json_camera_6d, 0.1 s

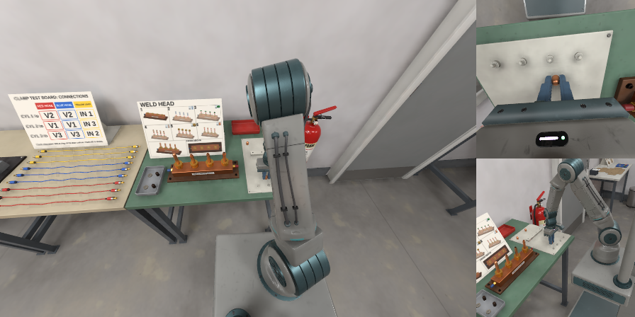R 141 90 790, 0 65 76, -100 5 -4, 15. Base. Head -2 50. Camera 678, 0 -65 -76
{"arm": {"position": [0.141, 0.090, 0.790], "rotation": [0.066, 0.761, -0.646, -0.998, 0.051, -0.042], "gripper": 0.015}, "base": [0.000, 0.000, 0.000], "head": [-0.043, 0.866]}

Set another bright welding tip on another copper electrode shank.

{"arm": {"position": [0.139, 0.079, 0.777], "rotation": [0.066, 0.761, -0.645, -0.998, 0.051, -0.042], "gripper": 0.000}, "base": [0.000, 0.000, 0.000], "head": [-0.041, 0.866]}
